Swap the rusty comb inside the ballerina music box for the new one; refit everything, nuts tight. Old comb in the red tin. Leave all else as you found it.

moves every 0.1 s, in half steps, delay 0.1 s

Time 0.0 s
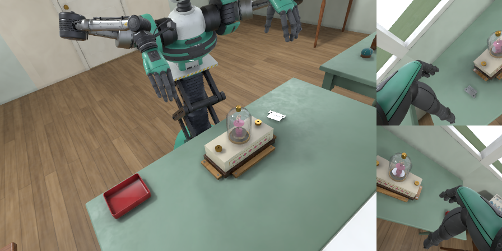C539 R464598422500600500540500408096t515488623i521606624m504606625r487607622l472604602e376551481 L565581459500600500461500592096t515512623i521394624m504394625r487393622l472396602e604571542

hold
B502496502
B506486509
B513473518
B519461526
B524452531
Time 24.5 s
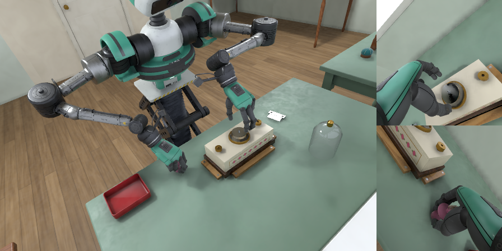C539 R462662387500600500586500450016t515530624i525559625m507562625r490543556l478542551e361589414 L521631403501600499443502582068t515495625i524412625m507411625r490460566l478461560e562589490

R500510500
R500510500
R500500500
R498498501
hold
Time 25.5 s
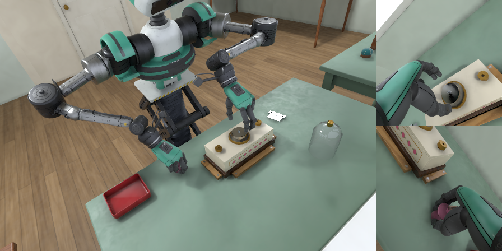C539 R462663387500600500586500450015t515530624i524559625m506562625r490543556l478542551e361589414 L521631403501600498443502582068t515495625i524412625m507411625r490460566l478461560e562589490

Rt499500500i500501500m501501500 L500526500
Rt499499500m501502500 L500538500
R500500500t500498500i500501500m500502500 L501544502
Rt500498500i500502500m500502500 L500540500
Rt500496500i500505500m500504500 L500528500
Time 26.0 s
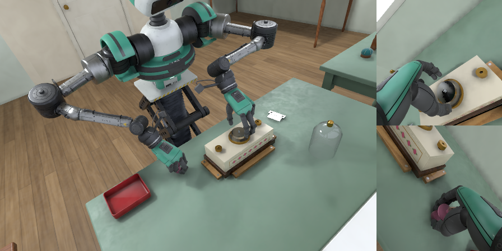C539 R462663387500600500586500450020t515528624i524561626m507563625r490543556l478542551e361589414 L521638403501600499443501582068t515495625i524412625m507411625r490460566l478461560e562592490

Rt500491500i500515500m500510500r500499502l500500503 L498516501
R500498500t500486500i501519500m500514500r500498506l501498505
R500484500i500519499m500513500r500499504l500499503
R500462500t500494500i499510499r500498506l501498505
R500434500i499501500r500499505
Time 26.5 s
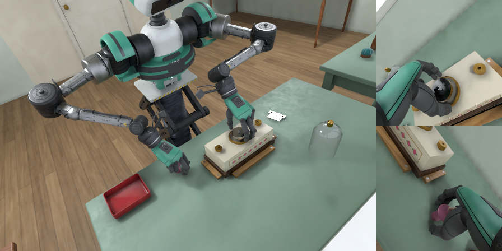C539 R462662387500600500586500450045t515516625i525578626m507576625r490541560l478541555e361589414 L520642403501600499443502582068t515495625i524412625m507411625r490460566l478461560e562594490

R500416500500502500500
R499416496500510500500i500497501r500500502l500500502
R499428491500520500500
R496442481500530500500i500499500r500500501
R495450472500534500500
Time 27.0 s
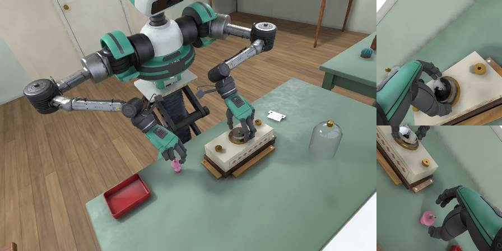C539 R462645386500600500584500446053t515513624i524581626m507581625r490540565l479539559e358586416 L520642403501600498443502582068t515495625i524412625m507411625r490460566l478461560e562594490

R494454467500536500500
R494458467500536500500
R496462471500530500500
R497472478500522500500
R498484487500514500500
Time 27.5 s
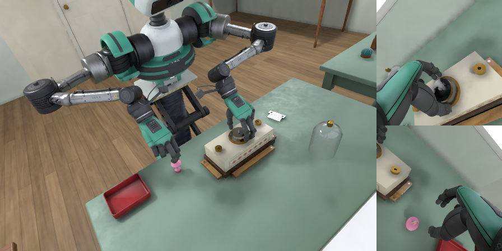C539 R460631378500600500562500421053t515513624i524581625m507581625r490540566l478539560e361585414 L520642403501600498443502582068t515495625i524412625m507411625r490460566l478461560e562594490

R498494494
hold
hold
Rt500502500i500498500m499498500 Lt500499500i500502500m499502500
Rt500505500i500495500m499495500 L502498499t500496500i500505500m499505500
Ri500495500m500495500 Li500505500m500505500
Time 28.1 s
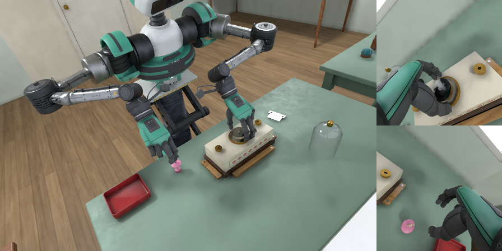C539 R460629376500600500557500418052t515513624i524580625m507581625r490540566l478539560e361584413 L520642403501600498443502582067t515495625i524412625m507412625r490460566l478461560e562594490

Rt500505500i500495500m500495500 Lt500496500i500505500m500505500
Rt500504500i500495500m500495500 Lt500496500i500505500m500505500
Rt500504500 Lt500496500i500505500m500505500
Rt501504500r500500499 Lt500496500i500505500m500505500
Rt500501500r500499500 Lt500496500i500505500m500505500
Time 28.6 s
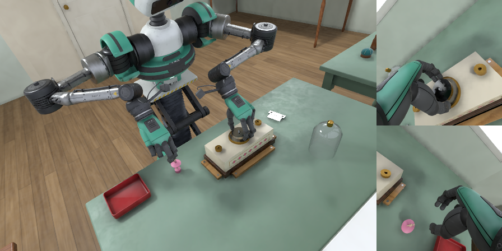C539 R460629376500600500557500418039t515520625i524573626m506573625r490540566l478539560e361584413 L521642403501600498443502582055t515489625i523420625m506419625r490460566l478461560e562594490

Rt500501500r500500501 Lt500501500i500505500m500505500
Rr500500501 Li501500500m500505500
Lt500495500i500501500m500501500r500500499l501500499
Lt501488499i500503500m500502499r500500497l501500498
Lt501482498i499507499m500504498l501500497
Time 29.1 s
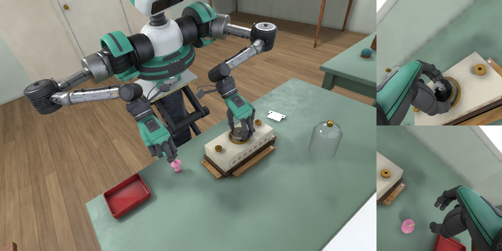C539 R460629376500600500557500418035t515522625i524572625m506572625r490540567l478539560e361584413 L521642403501600498443502582049t515489625i524424625m506425626r490460566l479461560e562594490

Lt501485498m500506498r500500497
L500492500t501484498i499509499m500509498r500500497l501500497
R504498502 L500482500r500500497
R517500507 L500470500r500500497l500500498
R535502512 L502466503m500508498r500500497l500500498e503480500
